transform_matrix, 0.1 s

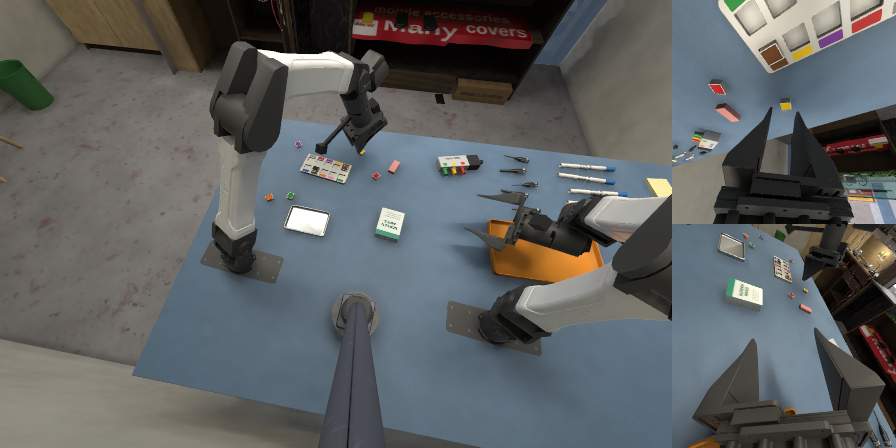R 272 -211 910, 34 87 -35, 78 -6 62, 75. L 453 104 851, 28 -24 -93, 70 71 3, 30. Camera -98 17 1426, 45 12 -88, 26 -97 0
right matrix: -0.522 0.781 0.342 0.272 0.484 -0.059 0.873 -0.211 0.702 0.621 -0.347 0.910; gripper: 0.075
left matrix: -0.656 0.701 0.281 0.453 0.660 0.713 -0.236 0.104 -0.366 0.031 -0.930 0.851; gripper: 0.030

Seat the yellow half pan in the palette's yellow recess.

left matrix: -0.780 0.534 0.327 0.464 0.501 0.845 -0.184 0.098 -0.375 0.020 -0.927 0.848
